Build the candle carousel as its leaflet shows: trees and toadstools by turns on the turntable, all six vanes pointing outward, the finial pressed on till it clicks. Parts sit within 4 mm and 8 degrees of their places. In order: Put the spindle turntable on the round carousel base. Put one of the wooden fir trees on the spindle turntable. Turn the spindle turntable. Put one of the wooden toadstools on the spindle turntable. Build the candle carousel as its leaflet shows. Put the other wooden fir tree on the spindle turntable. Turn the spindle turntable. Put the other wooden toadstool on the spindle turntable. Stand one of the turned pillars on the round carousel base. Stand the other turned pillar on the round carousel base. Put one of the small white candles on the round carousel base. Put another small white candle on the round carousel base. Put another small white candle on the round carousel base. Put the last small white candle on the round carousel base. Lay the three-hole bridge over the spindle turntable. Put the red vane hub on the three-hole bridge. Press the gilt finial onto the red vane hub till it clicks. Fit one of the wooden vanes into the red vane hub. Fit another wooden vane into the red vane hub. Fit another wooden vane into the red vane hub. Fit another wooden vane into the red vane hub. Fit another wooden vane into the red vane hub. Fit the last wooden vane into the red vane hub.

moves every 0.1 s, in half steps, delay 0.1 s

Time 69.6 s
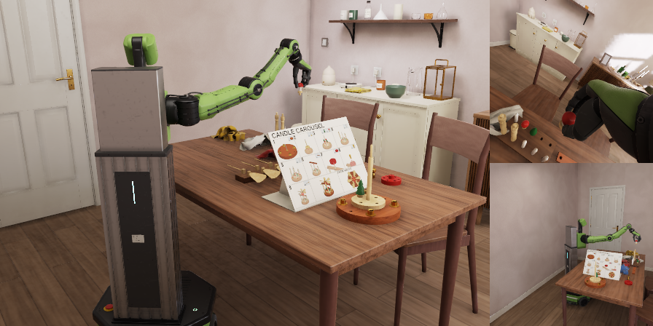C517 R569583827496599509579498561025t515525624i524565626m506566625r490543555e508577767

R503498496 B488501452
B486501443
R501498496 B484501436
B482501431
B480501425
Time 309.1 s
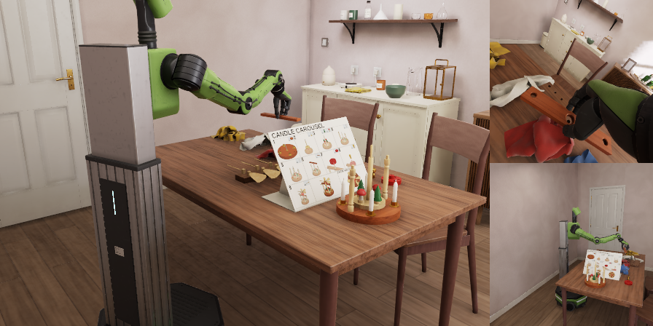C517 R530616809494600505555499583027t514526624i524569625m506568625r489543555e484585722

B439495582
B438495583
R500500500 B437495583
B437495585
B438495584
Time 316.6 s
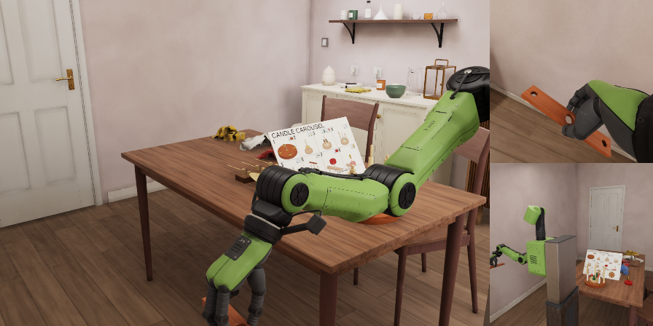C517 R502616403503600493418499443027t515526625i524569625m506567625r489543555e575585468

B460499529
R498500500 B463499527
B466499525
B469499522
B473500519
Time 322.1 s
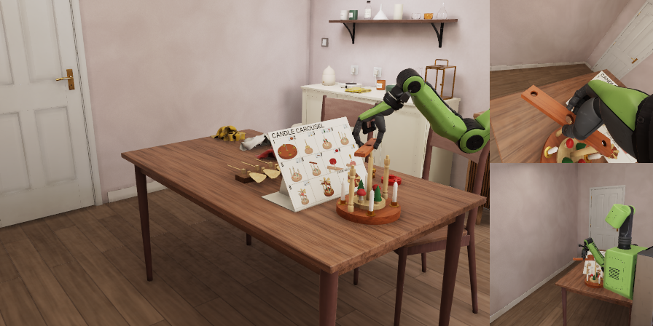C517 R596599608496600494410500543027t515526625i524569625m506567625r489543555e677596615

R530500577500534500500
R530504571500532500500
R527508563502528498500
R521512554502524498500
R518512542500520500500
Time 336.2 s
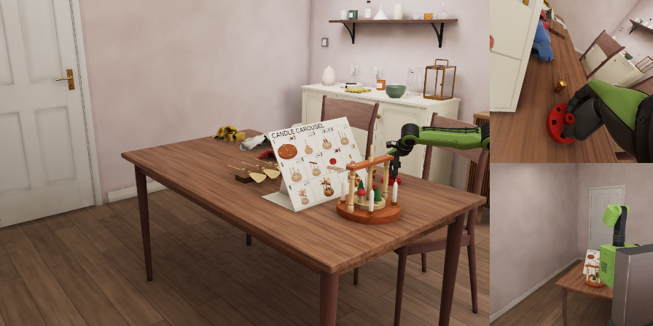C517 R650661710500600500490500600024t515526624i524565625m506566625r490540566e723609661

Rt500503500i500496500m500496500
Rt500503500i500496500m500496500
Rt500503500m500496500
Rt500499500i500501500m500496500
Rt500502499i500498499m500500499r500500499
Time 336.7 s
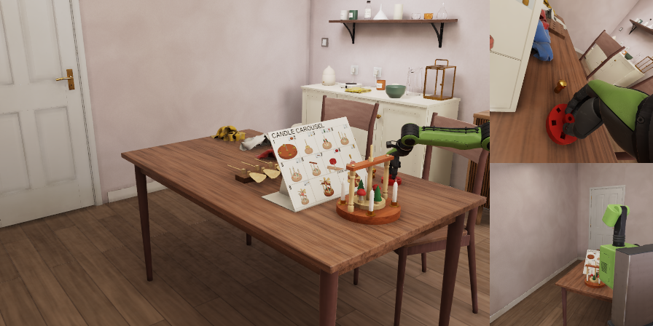C517 R650661710500600500490500600016t515529624i524561626m506560625r490540566e723609661

Rt501507498i499496499m500499499r500500498
Rt501509498i499495499m500498499r500500497
Rt501507499i499497499m500498499r500500497
Rt501507499i499496499m500497499r500500497
Rr500500497
Rt501508498i499495499r500500497
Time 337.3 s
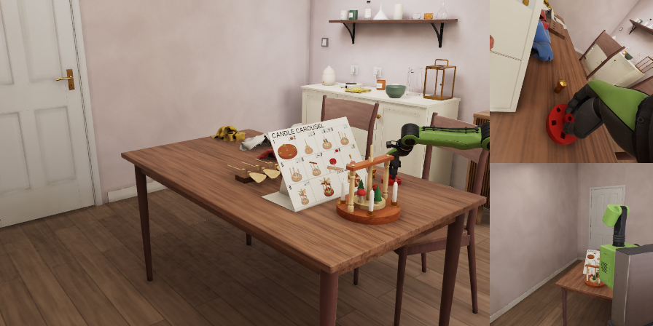C517 R650661710500600500490500600015t515530624i524561625m506560625r490540562e723609661

Rr500500497
R500498500r500501497
R500488500500502500500i500494498m499496499
R500476500500506500500t501509498r500501498
R493462495500506500500i499494498r500501498
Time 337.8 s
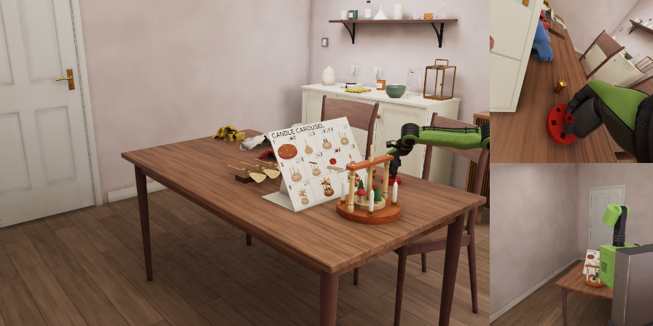C517 R650660710500600500491500600014t515530624i524560626m506560625r490541558e723609661

R484452486
R470446474500490500500t501510497r500501499
R458444459500478500500
R450442446500470500500t501511497i499494498
R445438439500466500500m500496498
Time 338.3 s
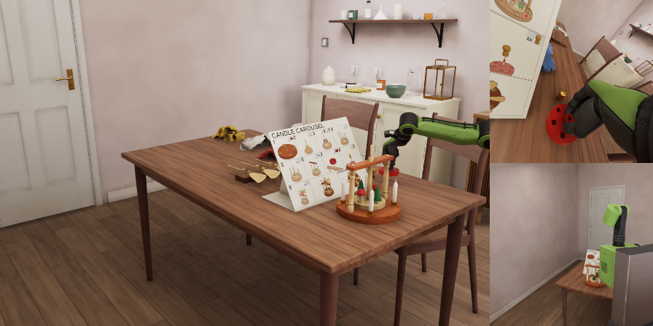C517 R644648705500600500486500599014t515531624i524560626m506559625r490543556e720608661

R445436435500466500500i499493498
R447434434500466500500
R451434432500468500500
R453434432500468500500
R454432429498468500500
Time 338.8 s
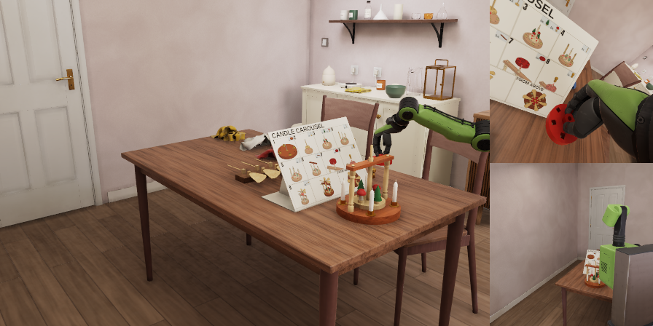C517 R630629686500600500454499589013t515531624i524560626m506559625r490543556e709608655

R456430431498470498500
R460428431500470500500
R462428430500468500500
R462428428500468500500
R462430426500468500500
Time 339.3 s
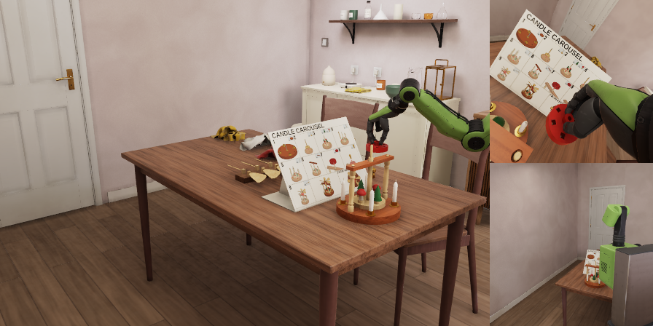C517 R619610668500600500430500572013t515531624i524560626m506559625r490543556e696604646

R463436422500466500500
R465444420500466498500
R467458422498468498500
R468472426498470500500
R473490435500474500500
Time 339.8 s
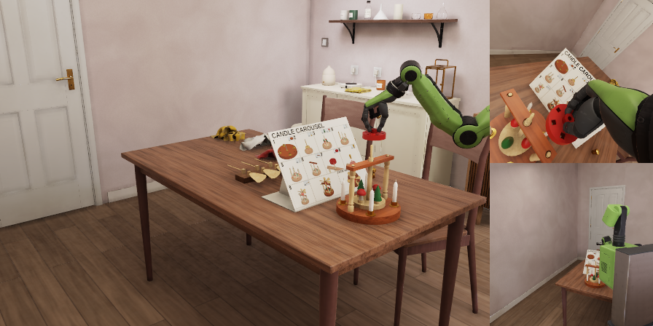C517 R611597650501600500413501550013t515531624i524560626m506559625r490543556e685599636

R480502444500478500500
R488512457500484500500
R492514469500490500500
R496510484
R499504494498498500500
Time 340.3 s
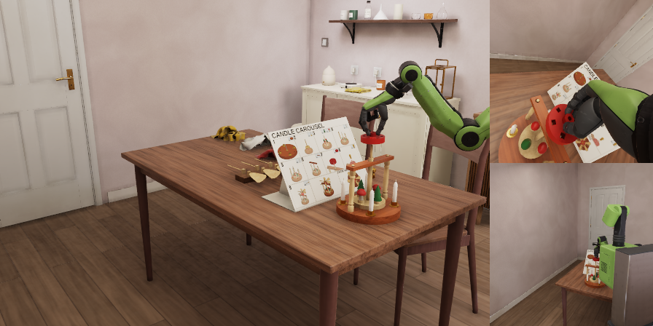C517 R607597637501600500406501533013t515531624i524560626m506559625r490543556e682599627

Rt500510497m500497498
R500500498
R500500498500500500500
R500500500
hold
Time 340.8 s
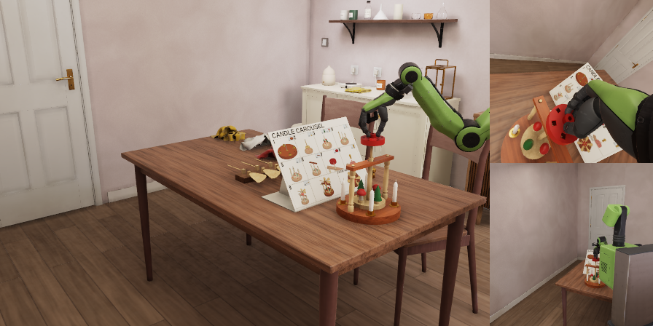C517 R607598636501600500405501533014t514531624i524560626m506559625r490543556e682599627

hold
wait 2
R498500498498502502500
R498502498
R500504498498502502500
R500506500
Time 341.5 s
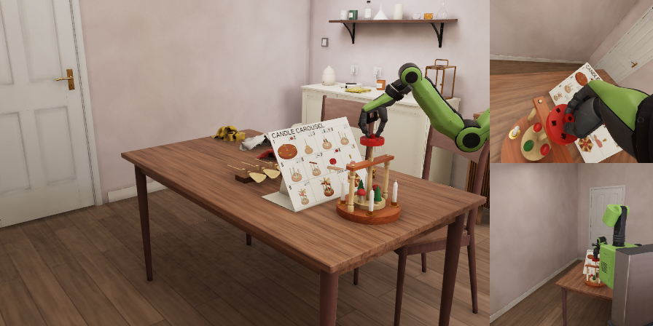C517 R606598636500600499406500534014t514531624i524560626m506559625r490543556e683600627

R500506500
R500506500i498492497m501497499
R500508500
R500510500
R500512498
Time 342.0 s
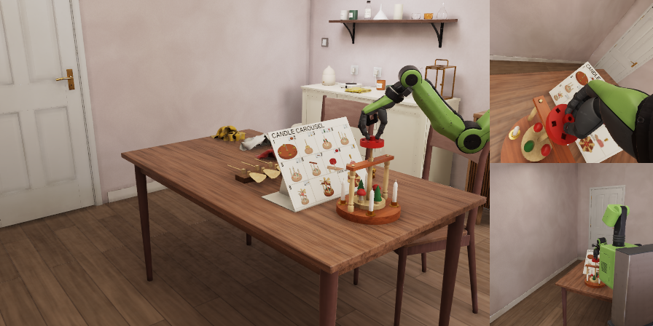C517 R606600636500600499406500534014t514530624i524560625m507560625r490543556e684601627

R500512498
R500512500t503511497i499493498
R500510500
R500510500
R500510500
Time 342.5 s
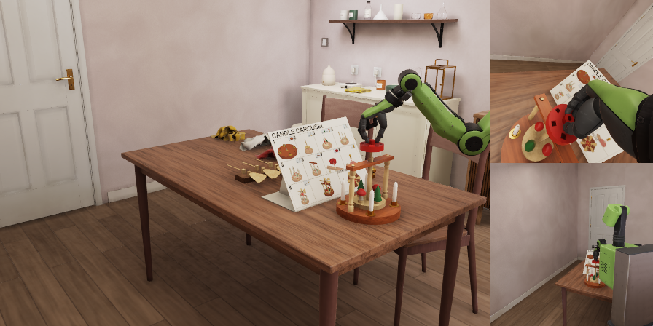C517 R606603636500600499406500534014t515531624i524560626m507560625r490543556e685602626

R502512500
R502512500
R500510500
R500510500
R500512498
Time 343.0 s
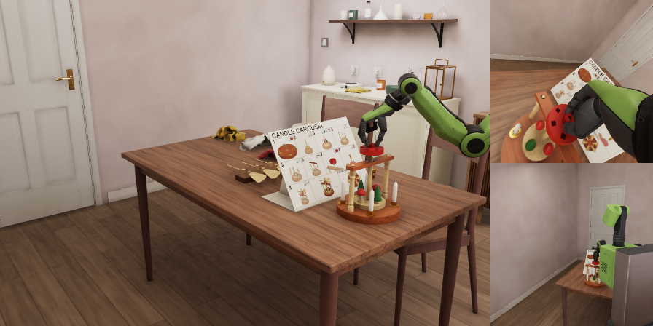C517 R606606636500600499406500534014t515531624i524560626m507560625r490543556e686604626

R500512498
R500510500
R500510500
R500512500
R500510500
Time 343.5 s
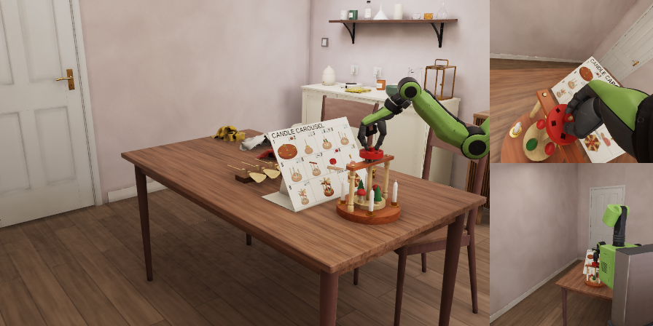C517 R606610636500600499406500534014t515531624i524560626m507560625r490543556e688605626

R500506500
hold
hold
Rt501505499i499496499m500498500
Rt500499500i500499500m500499500
Rt500499500i500502500m500502500
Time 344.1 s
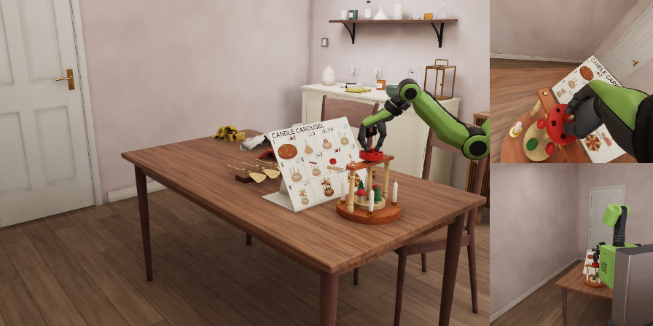C517 R606611636499600499406500534015t515529624i524560626m507559625r490543556e688606626

Rt500498500i500503500m500503500
Rt500497500i500504500m500505500
Rt500493500i500510500m500509500r500499502
Rt500490500i500511500m500511500r500499505
Rt501494500r500499505
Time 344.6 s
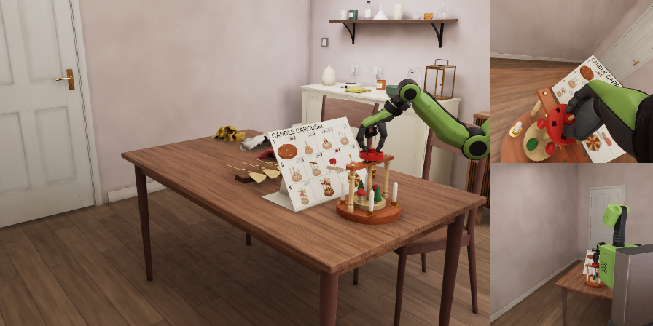C517 R606611636500600499406500534029t514524624i524568626m507568625r490542557e688606626

Rm499505500r500499506
Rr500499505
Rr500499504
hold
hold
hold
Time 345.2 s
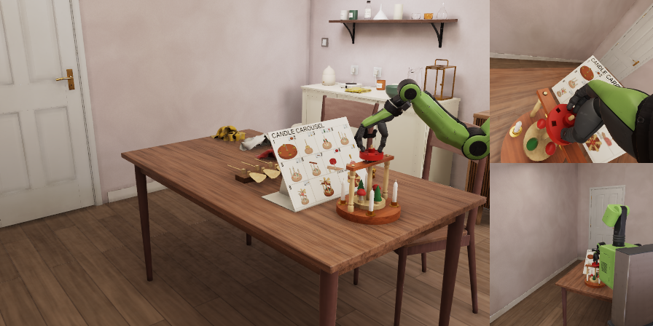C517 R606611636500600499406500534040t515519624i524574626m506575625r490540565e688606626

R500488498t500501500i500499499m500499500
R500476500
R501462504
R504460512502502500500
R511478539504510497500
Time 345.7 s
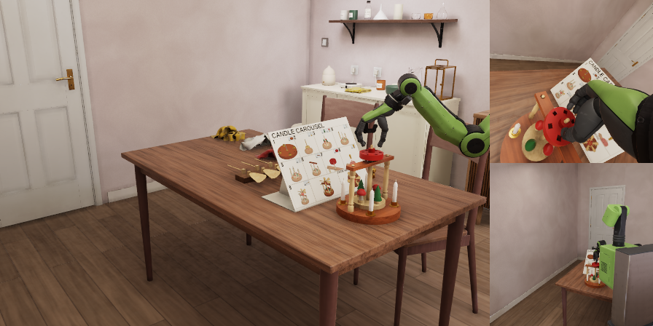C517 R606604637499600499406500535038t515520624i524573625m506574625r490540565e686603627

R521506566506516497500
R527528583507522495500
R530536591508522497500
R532540591508524497500
R536542588508524497500
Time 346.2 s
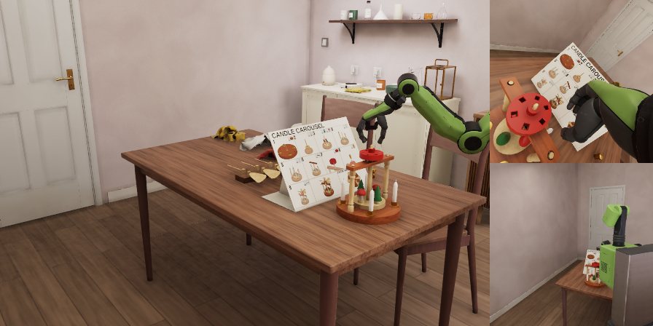C517 R612609656502600505413500550038t515520624i524573625m506574625r490540565e690604637

R538546588508524499500
R538548588508524501500
R538548588508524501500
R538548586508522501500
R537552584506522503500
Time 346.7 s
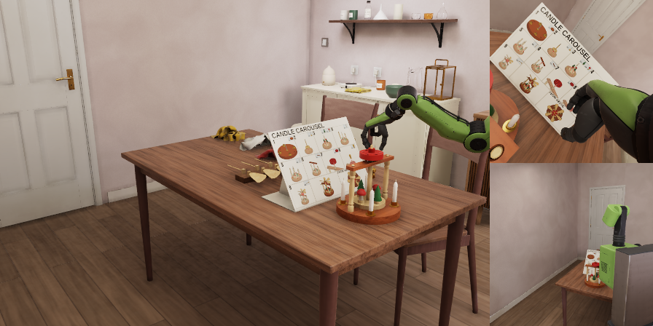C517 R622622679505599511426496567038t515520624i524573625m506574625r490540565e702607650

R535554582505524505500
R531554585503524506500
R530554587503524506500
R526554587501526508500
R526552587499526508500
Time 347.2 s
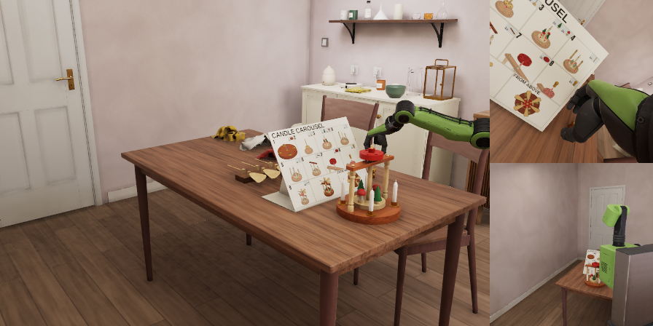C517 R630638704503599512445491583038t515520624i524573625m506574625r490540566e713606660

R523546584499526508500
R522542578497524508500
R521536568499520508500
R517530554499514506500
R513526537499508504500
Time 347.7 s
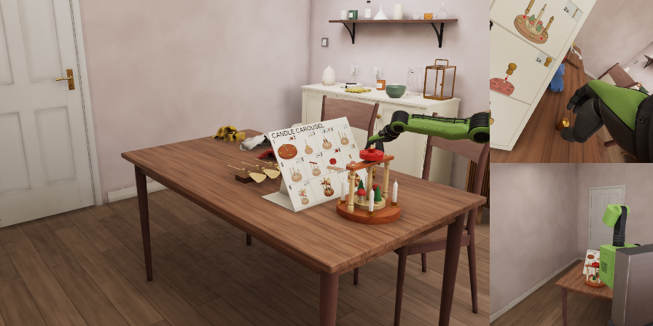C517 R634648722498599510462490592038t515520624i524573625m506574625r490540566e713602663

R509522521
R505512509500502502500
hold
hold
hold
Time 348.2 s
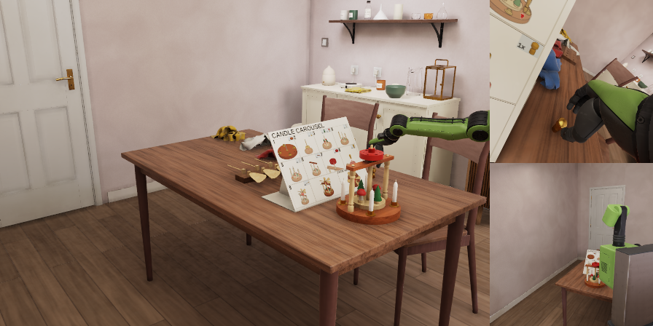C517 R636652726497600509465490593038t515520624i524573625m506574625r490540566e712601664

hold
R498510498500496500500
R496520499500494500500
R496528499500494502500
R498528500500494502500
R500524498500494500500
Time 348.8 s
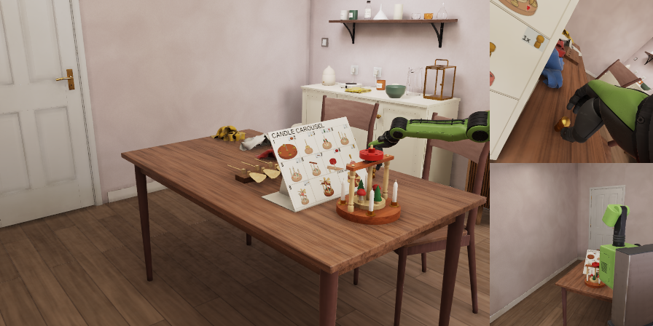C517 R635656726496599510463490592038t515520624i524573625m506574625r490540566e711601663

R500516498
R500510500500498500500
R500502500
hold
hold
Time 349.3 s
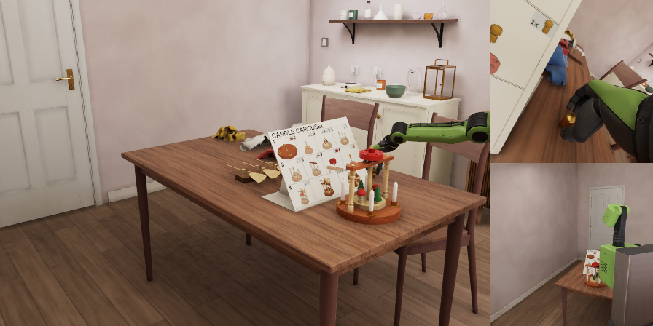C517 R635660726496599510460490591038t515520624i524573625m506574625r490540566e711602662

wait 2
Rt500504500i500497500m500496500
hold
Rt500504500i500497500m500496500
R500500500t500504500i500497500m500496500
Rm500496500
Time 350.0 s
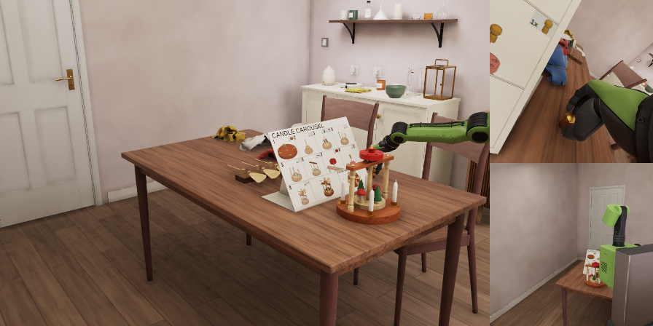C517 R635660726496599510460490591029t515525624i524569625m506568625r490540566e711602663

Rt500504500i500497500m500496500
Rt499504500i500497500m500496500
Rt499504500m500496500
Rt500504500i500497500m500496500
Rt500499500i500497501m501500500
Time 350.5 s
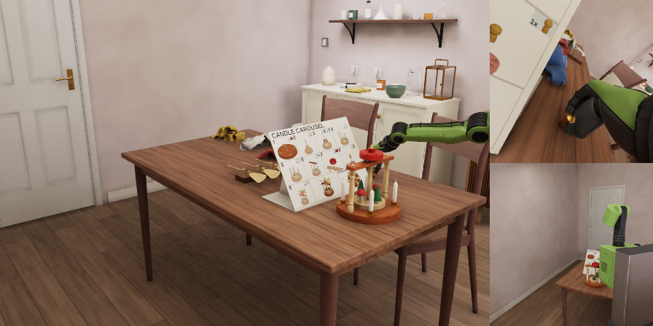C517 R635660726496599510460490591019t515529625i524565625m506563625r490540566e711602663

Ri500497501m500501500
Ri500496500
Ri500494500
Rt500501500i500498500
Rt501506499i499498499m500497499
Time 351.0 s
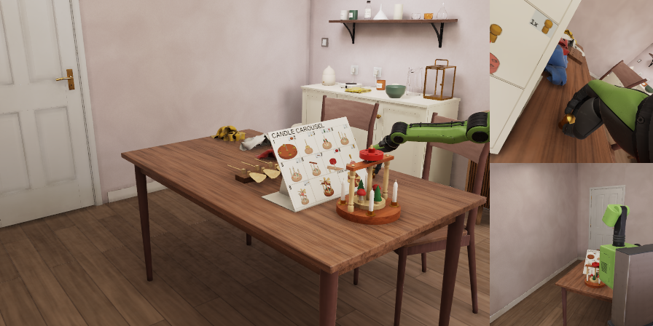C517 R635660726496599510460490591019t515527624i524560626m506564625r490540566e711602663

Rt501507499r500500497
Ri499497499
Rt500506499r500500497
Rt500507498i499495498m500497499r500500497
hold
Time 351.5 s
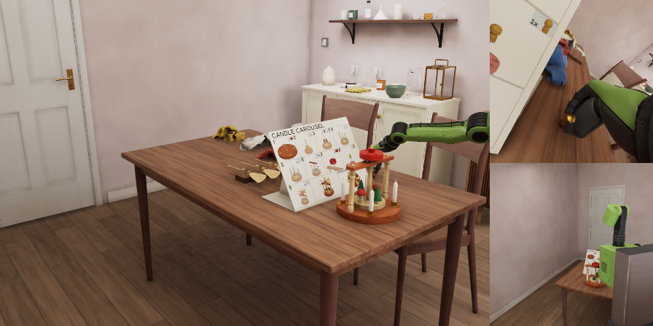C517 R635660726496599510460490591017t515530624i524561626m506563625r490540562e711602663

Rt501507498i499496499r500501497
R500494500
R500482500500504500500
R499468496500506500500r500501499
R496454488500506500500
